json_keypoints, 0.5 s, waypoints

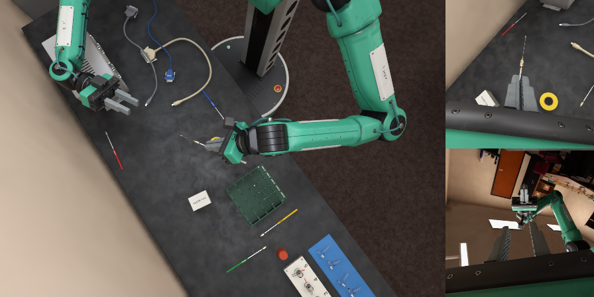R 606 17 264, -28 96 -2, -83 -25 -50, 32. L 531 259 226, 48 -57 -66, -88 -31 -37, 3. Camera 595 371 951, -11 -11 -99, -68 74 0
{"right": {"points": [638.7, -98.8, 266.6, 627.1, 23.0, 276.9, 584.3, 10.1, 251.0]}, "left": {"points": [473.2, 328.1, 305.0, 521.2, 255.9, 221.3, 541.3, 263.0, 229.8]}}

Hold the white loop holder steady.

{"right": {"points": [640.9, -85.2, 247.9, 630.7, 37.1, 250.2, 581.9, 22.3, 242.5]}, "left": {"points": [471.5, 334.2, 306.3, 520.0, 261.9, 223.1, 537.6, 267.8, 230.7]}}
